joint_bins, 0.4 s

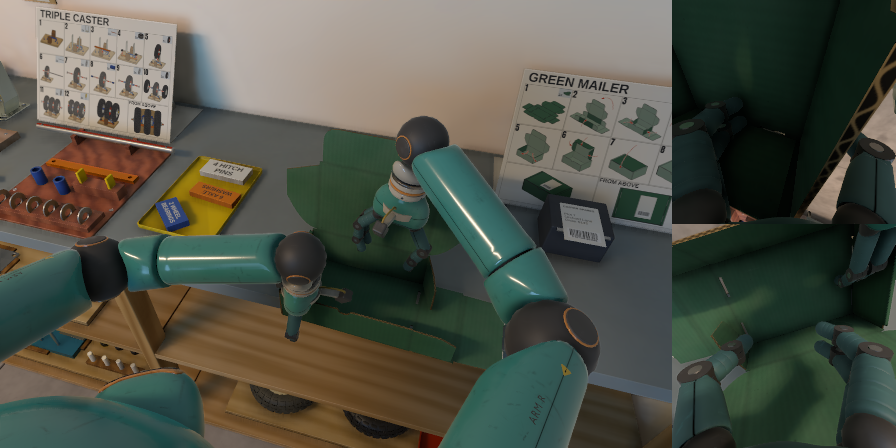R joints 79 43 -43 78 78 -102 -29, 555 -152 975, 2 12 -99, 24 96 12, 69, tips 0 -44 145, 12 42 147, -12 43 147. L joints 74 17 -60 91 45 -104 79, 475 -20 863, 31 13 -94, -95 -3 -31, 88, tips 0 53 146, 12 -53 147, -12 -51 147. Torso joints 472. Base. Camera 3 -207 1551, 71 19 -68, 28 -96 2

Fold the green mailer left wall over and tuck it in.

154 94 111 100 120 122 115 142 128 128 128 128 128 128 128 128 128 128 128 128 128 128 128 128 172 128 128 128 128 129 128 128 127 128 128 128 128 128
